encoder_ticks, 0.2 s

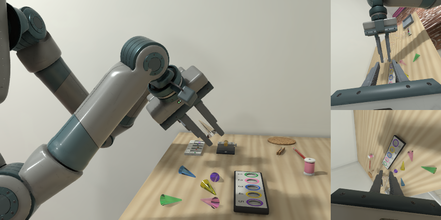R joints 38 -8 -22 103 -149 95 99, 677 120 150, 38 63 -67, -70 -28 -66, 23. L joints 18 29 -5 126 -118 68 -59, 627 170 179, 63 -69 -37, -70 -28 -66, 46. Torso joints 690. Camera 791 -621 336, -28 94 -17, 96 29 -1
2478,1953,1803,3220,358,3132,3175,23,2255,2384,1990,3486,700,2824,1373,46,690

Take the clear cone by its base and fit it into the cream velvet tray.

2476,1953,1804,3220,359,3129,3174,0,2267,2363,1968,3458,686,2811,1354,46,689
